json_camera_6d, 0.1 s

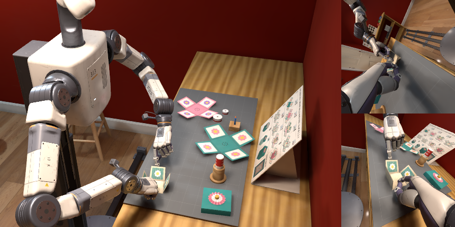R -104 322 1512, -11 71 69, 82 -33 47, 0, tips 33 78 95, 28 110 121, 6 40 64, -10 38 58, -22 37 54. L -15 191 1658, 36 86 36, 41 -50 76, 0, tips 33 -78 94, 29 -109 122, 5 -40 64, -10 -38 58, -22 -37 55. Base. Camera 1123, 1 -83 -55
{"right": {"position": [-0.104, 0.322, 1.512], "rotation": [-0.566, -0.619, 0.545, 0.817, -0.330, 0.473], "gripper": 0.000, "thumb": [0.033, 0.078, 0.095], "index": [0.028, 0.110, 0.121], "middle": [0.006, 0.040, 0.064], "ring": [-0.010, 0.038, 0.058], "little": [-0.022, 0.037, 0.054]}, "left": {"position": [-0.015, 0.191, 1.658], "rotation": [-0.834, 0.127, 0.537, 0.414, -0.498, 0.762], "gripper": 0.000, "thumb": [0.033, -0.078, 0.094], "index": [0.029, -0.109, 0.122], "middle": [0.005, -0.040, 0.064], "ring": [-0.010, -0.038, 0.058], "little": [-0.022, -0.037, 0.055]}, "base": [0.000, 0.000, 0.000]}

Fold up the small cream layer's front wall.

{"right": {"position": [-0.105, 0.324, 1.513], "rotation": [-0.564, -0.618, 0.547, 0.816, -0.319, 0.481], "gripper": 0.000, "thumb": [0.033, 0.078, 0.095], "index": [0.027, 0.106, 0.122], "middle": [0.006, 0.040, 0.064], "ring": [-0.010, 0.038, 0.059], "little": [-0.022, 0.037, 0.054]}, "left": {"position": [-0.017, 0.194, 1.631], "rotation": [-0.835, 0.128, 0.535, 0.411, -0.500, 0.762], "gripper": 0.000, "thumb": [0.033, -0.079, 0.095], "index": [0.028, -0.111, 0.121], "middle": [0.005, -0.040, 0.064], "ring": [-0.010, -0.037, 0.059], "little": [-0.022, -0.037, 0.055]}, "base": [0.000, 0.000, 0.000]}
